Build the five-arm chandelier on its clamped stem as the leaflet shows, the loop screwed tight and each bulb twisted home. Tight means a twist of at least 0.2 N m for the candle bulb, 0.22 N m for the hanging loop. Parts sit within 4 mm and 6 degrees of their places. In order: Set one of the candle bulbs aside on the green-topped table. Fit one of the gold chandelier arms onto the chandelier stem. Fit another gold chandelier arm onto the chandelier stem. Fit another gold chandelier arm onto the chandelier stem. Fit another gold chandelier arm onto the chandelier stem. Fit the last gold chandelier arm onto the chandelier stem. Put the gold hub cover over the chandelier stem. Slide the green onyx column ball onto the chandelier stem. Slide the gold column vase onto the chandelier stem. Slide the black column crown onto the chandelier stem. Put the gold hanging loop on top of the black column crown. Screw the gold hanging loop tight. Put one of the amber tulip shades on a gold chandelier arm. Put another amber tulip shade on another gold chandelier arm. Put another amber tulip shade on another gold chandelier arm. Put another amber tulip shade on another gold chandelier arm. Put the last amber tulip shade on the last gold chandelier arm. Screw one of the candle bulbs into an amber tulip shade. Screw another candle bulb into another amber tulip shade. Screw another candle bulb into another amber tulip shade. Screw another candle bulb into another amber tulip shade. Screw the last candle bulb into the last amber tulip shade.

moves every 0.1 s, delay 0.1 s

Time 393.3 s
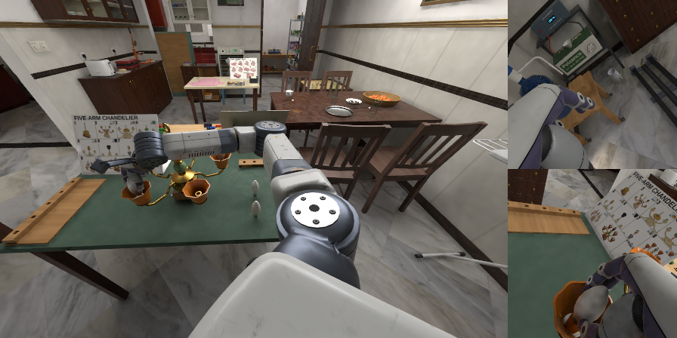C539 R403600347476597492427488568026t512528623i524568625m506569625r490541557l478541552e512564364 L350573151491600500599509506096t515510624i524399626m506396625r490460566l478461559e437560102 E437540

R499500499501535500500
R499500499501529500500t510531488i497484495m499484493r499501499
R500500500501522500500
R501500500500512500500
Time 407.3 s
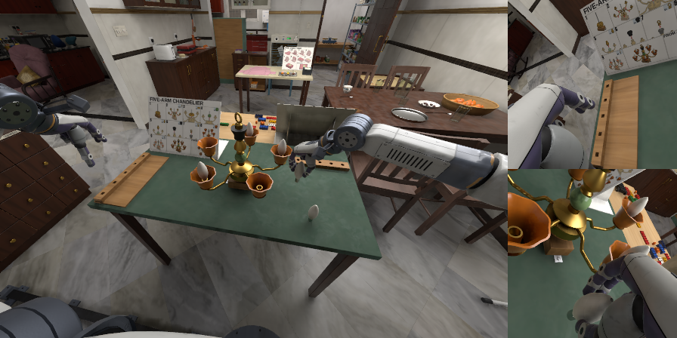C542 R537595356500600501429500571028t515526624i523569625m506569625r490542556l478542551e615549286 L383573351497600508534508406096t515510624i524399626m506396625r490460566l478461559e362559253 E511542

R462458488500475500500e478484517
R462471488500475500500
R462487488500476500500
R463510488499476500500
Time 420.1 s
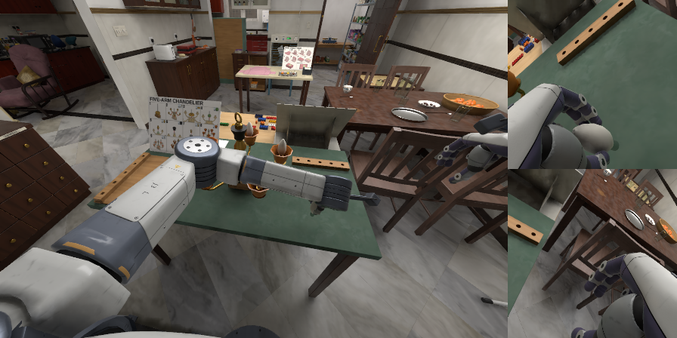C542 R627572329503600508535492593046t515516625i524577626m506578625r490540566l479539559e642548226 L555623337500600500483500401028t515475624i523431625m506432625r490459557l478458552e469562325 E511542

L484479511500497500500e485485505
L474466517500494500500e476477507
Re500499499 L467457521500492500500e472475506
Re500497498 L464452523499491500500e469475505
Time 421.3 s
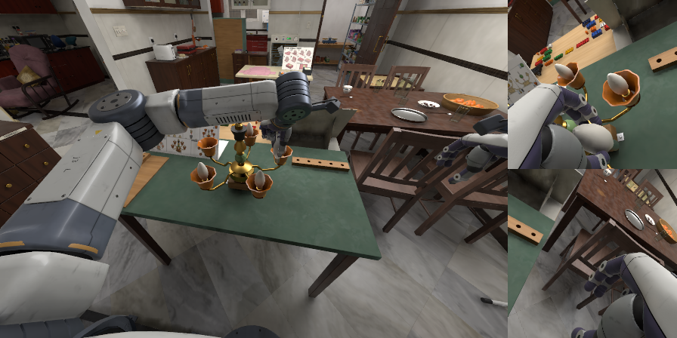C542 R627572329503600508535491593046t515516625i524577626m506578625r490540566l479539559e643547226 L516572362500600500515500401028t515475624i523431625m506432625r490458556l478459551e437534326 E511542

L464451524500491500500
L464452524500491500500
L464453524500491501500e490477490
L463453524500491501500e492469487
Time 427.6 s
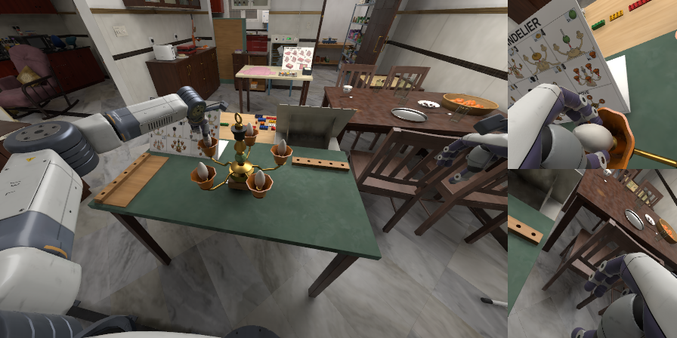C542 R627572329503600508535491593046t515516625i524577626m506578625r490540566l479539559e642547226 L450599405500600495511495401026t515474624i524432625m505433625r490457556l478459551e402550316 E511542

L500502500500525500500
L500502500500516500500t501486496i498508498m500507498
Lt499500500i499500500m499500500
L500501500500502499500t500502500i500498500m499498500
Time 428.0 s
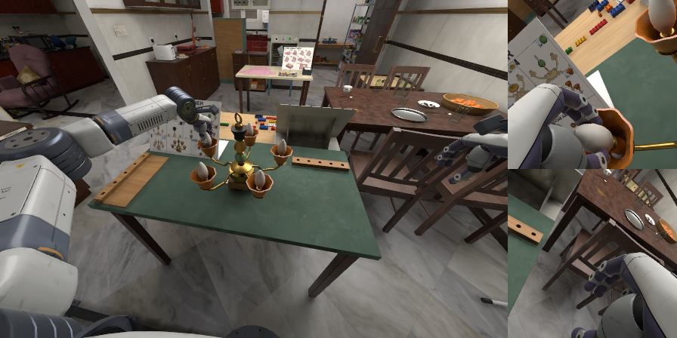C542 R627572329503600508535492593046t515516625i524577626m506578625r490540566l479539559e642547226 L450599405499600496486496401028t515475624i524432625m506432625r490457556l478459551e400551314 E511542

Lt500503500i500496500m499496500
Lt500508500i500492500m500491500r500501502l500501501
Lm501493500r500503503l500502505
Lt500504500i500497500m501497500r500502506l500501504
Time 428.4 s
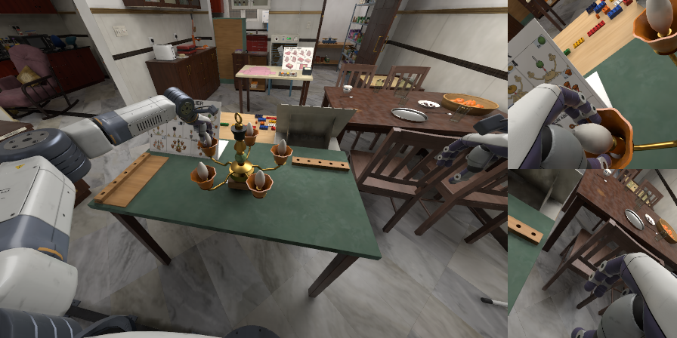C542 R627572329503600508535492593046t515516625i524577626m506578625r490540566l479539559e643547226 L450599405500600496486496401040t515481624i524425625m505426625r490458557l478459551e399552314 E511542

Lr500501504
L500500500500495500500t500499500r500500503l501501504e501495500
L500500500500486501500r500500502l501501504
L501500499499475501500r500500502l501501504
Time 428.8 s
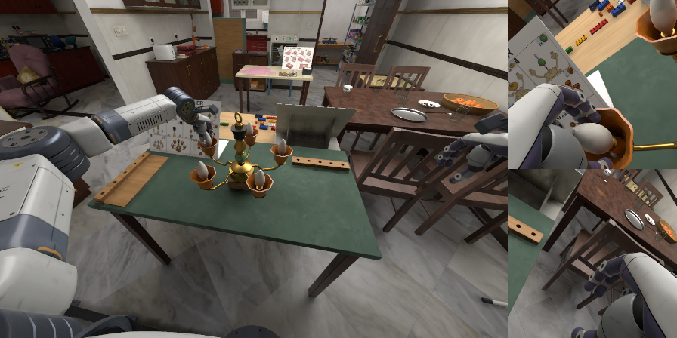C542 R627571329503600508535491593046t515516625i524577626m506578625r490540566l479539559e643547226 L450598405500600496495496400043t515483624i524424625m506425625r490460563l479461558e400549314 E511542

L502500499499464501500r500500502
L501501500500456501500r500500502l500500501
L501500501500454501500r500500502e532495517
L500500500500458502500
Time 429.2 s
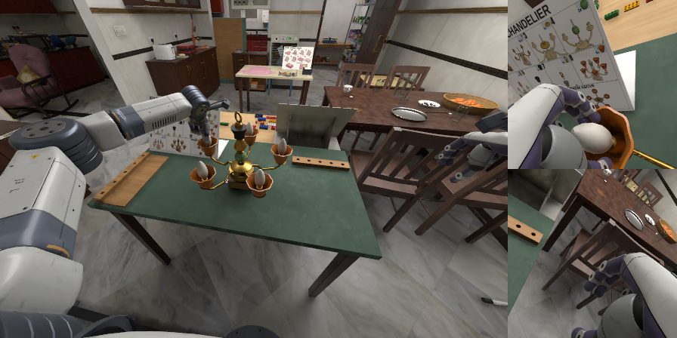C542 R627572329503600508535492593046t515516625i524577626m506578625r490540566l479539559e642547226 L450599405502600496551495414043t515482624i524424625m506425625r490460565l479461560e409548320 E511542

L500500500500468502500
L500501499500480501500t500488500i500512500m500511500
L500501500499491500500t500495500i499502500m500502500
L500501500t501484497i499507499m500507498r500499498l500499498
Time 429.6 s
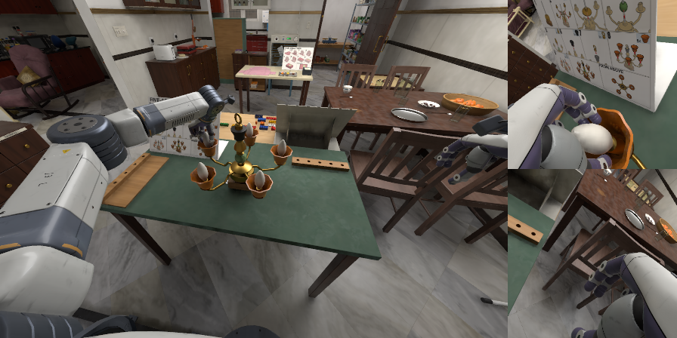C542 R627573329503600508535492593046t515516625i524577626m506578625r490540566l479539559e642547226 L450600405502600497576496435031t515476624i524430625m506431625r490460566l479461560e417549323 E511542

Lt500501500i500505500m500505500r500500501l500499500
L500500500500504500500i500504500m500504500r500500501
L499500500500510500500t501489498i499504499m500503499r499500500l501500500
L500500500500519500500t502473492i498509497m500508496r500500497l500500498e484496493
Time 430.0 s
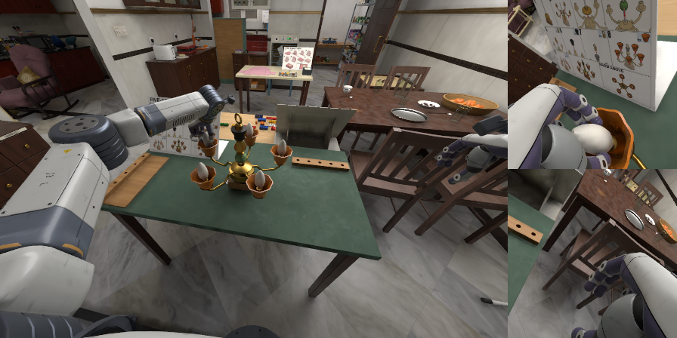C542 R627573329503600508535492593046t515516625i524577626m506578625r490540566l479539559e642547226 L450600405502600496572496431029t516476624i524432625m506433625r490460566l479460559e416549322 E511542

L501500500500528499500t503463485i498515495m500513494l501500497
L500500500500533499500t503466486r500500497
L499499500500535499500t503465486i498518495m499516494r500500497l501499498
L499499500501535499500t502466486r500500497l500500498
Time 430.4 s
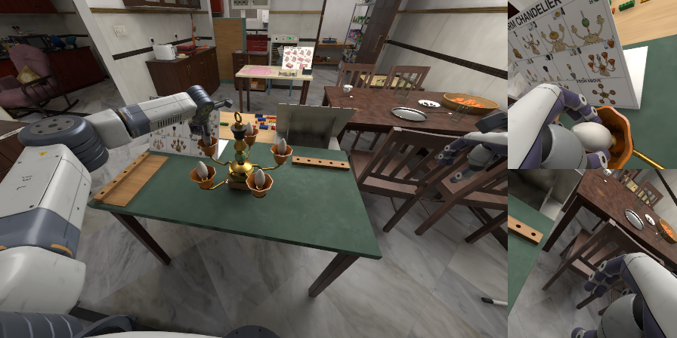C542 R627571329503600508535491593046t515516625i524577626m506578625r490540566l479539559e643547226 L450599405500600495535495406026t518473624i523431625m506433624r490460562l479460556e406548318 E511542

L499499500501535499500t500466486i498519494r500500497l500500498
L500499500500531499500e486503492
L500499501500524499500t496467486m501513495r500499497l500499498
L500499500500516499500
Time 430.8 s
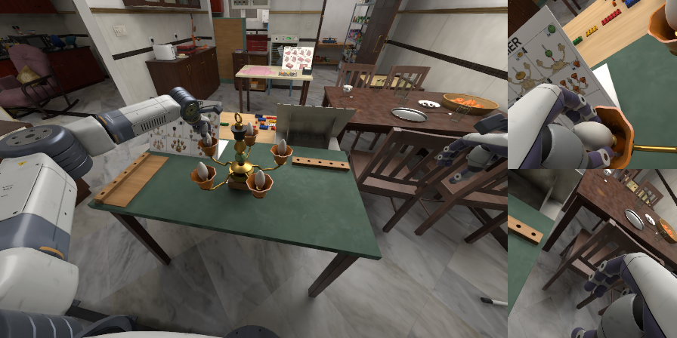C542 R627573329503600508535492593046t515516625i524577626m506578625r490540566l479539559e643547225 L450600405499600495492495400025t522472624i523430625m505435624r490460559l479460554e400551314 E511542

Lt493468486l500499498
Lt491469487m501511495r499499499l500499498
hold
Lt490469487i499519494r500499499
Lt495484495i500510498m500506498
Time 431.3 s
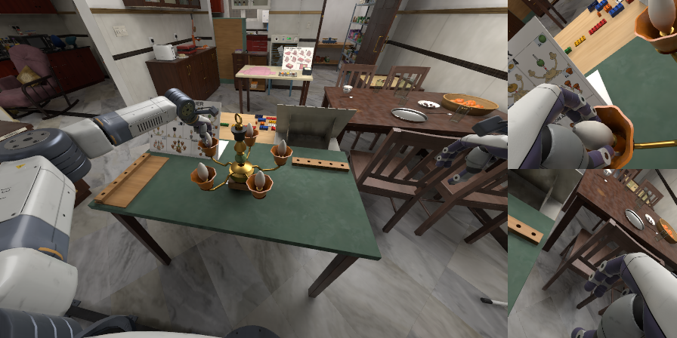C542 R627573329503600508535492593046t515516625i524577626m506578625r490540566l479539559e643547225 L449600405499600495487495401025t523472624i523430625m505434624r490458556l478458551e400551314 E511542

Lt501500500i499500500m500501500r500501500l500500501
Lt500502500i499498500m500498500r500501501
Lt500504500i499496500m500496500
Lt497510500i500492500m500491500r500500502l501501502
L500500500t495510500i501492499m501490500r500502503l501502503
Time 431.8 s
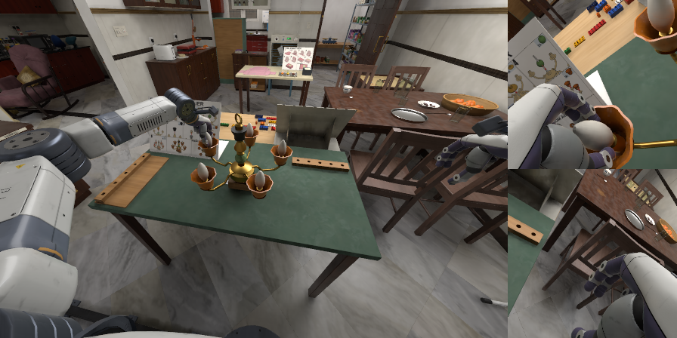C542 R627573329503600508535491593046t515516625i524577626m506578625r490540566l479539559e643547226 L450600405500600495486495401036t523477624i522424626m505429625r490459558l478459552e400551314 E511542

Lt494506500i501498499r500501505l501502505
Lt495502500i501502500m501498500r500500504
Lr500500503l500501504
Lr500500502l500500502
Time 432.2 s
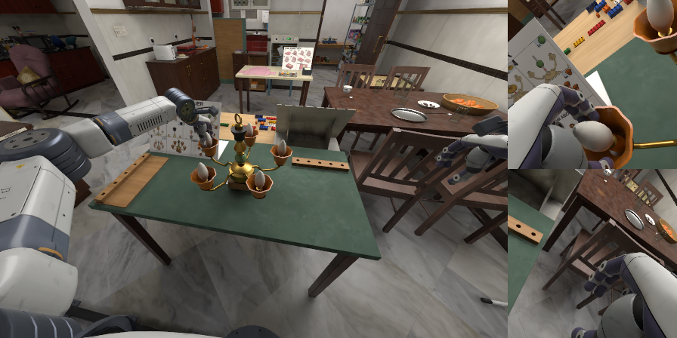C542 R627573329503600508535492593046t515516625i524577626m506578625r490540566l479539559e643547226 L450600405500600495486495401046t516483624i523422625m506423625r490460563l479461558e400551314 E511542

Lt499500500i500501500m500500501r500500502l500500502
hold
Lr500499502
L500498500
L500495500
L500487500
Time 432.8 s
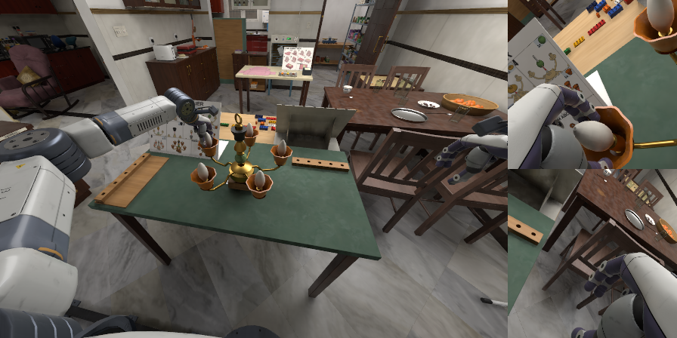C542 R627573329503600508535492593046t515516625i524577626m506578625r490540566l479539559e642547226 L449600405499600495486495401045t515483624i523423625m506423626r490460566l479461560e400551314 E511542

L500476501
L500466502
L501460502e505482501
L501454501e506479501
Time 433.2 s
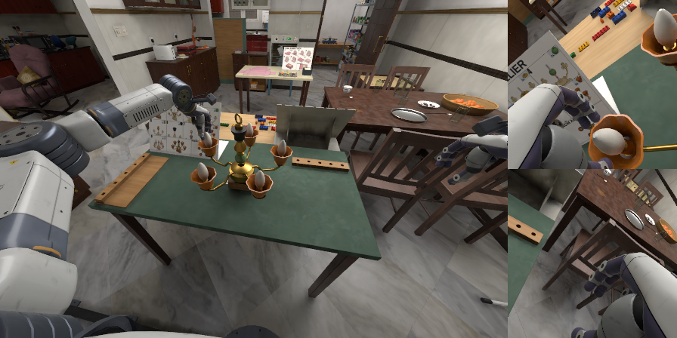C542 R627573329503600508535492593046t515516625i524577626m506578625r490540566l479539559e643547226 L449588405500600495486495401045t515483624i523423625m506423626r490459566l479461560e400548314 E511542

L500448500e508478502
L500444500e511476503
L500443500e513475502
L500449500
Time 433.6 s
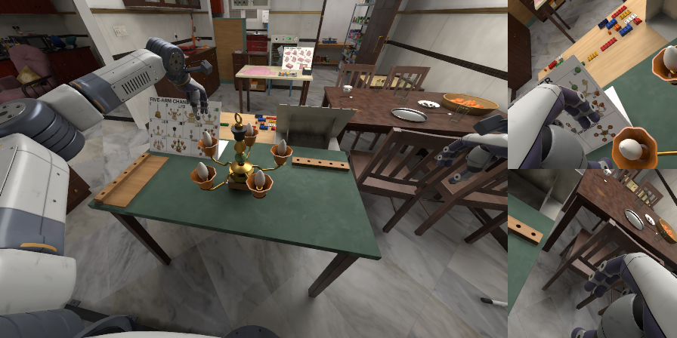C542 R627572329503600508535492593046t515516625i524577626m506578625r490540566l479539559e643547226 L450563406500600495486495401045t515483624i523423625m506423626r490459566l479461560e405536315 E511542

L500462500
L500479500
L500491501
hold
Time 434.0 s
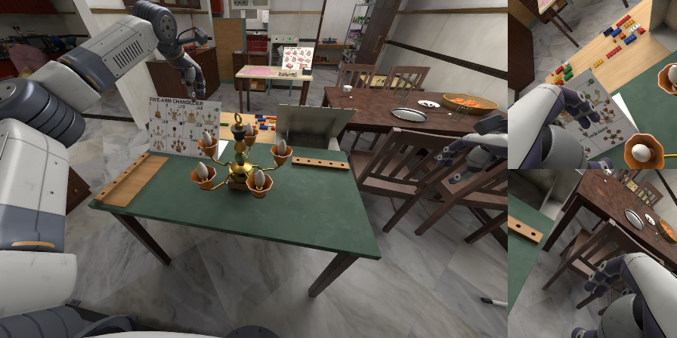C542 R627572329503600508535491593046t515516625i524577626m506578625r490540566l479539559e642547226 L450552406500600495486495401045t515483624i523423625m506423626r490459566l479461560e408531316 E511542

hold
hold
hold
hold
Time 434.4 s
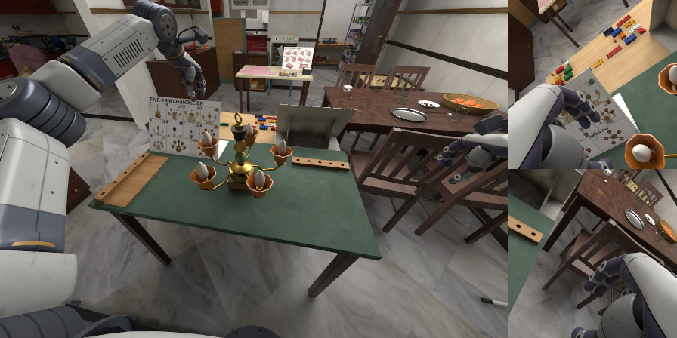C542 R627572329503600508535492593046t515516625i524577626m506578625r490540566l479539559e642547226 L450552406500600495486495401045t515483624i523423625m506423626r490459566l479461560e408531316 E511542

hold
hold
hold
hold
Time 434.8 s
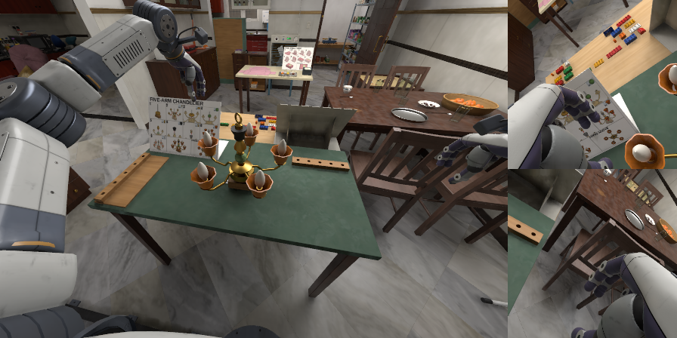C542 R627572329503600508535492593046t515516625i524577626m506578625r490540566l479539559e642547226 L450552406500600495486495401045t515483624i523423625m506423626r490459566l479461560e408531316 E511542

done
